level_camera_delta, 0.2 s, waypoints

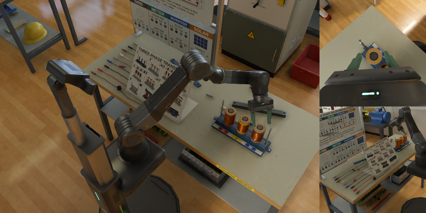R 436 1267 915, 10 83 -54, -98 0 -18, 68. Base. Camera 1437, -4 77 63, 100 5 0

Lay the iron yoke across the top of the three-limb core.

R507495528497484500488 B500500500
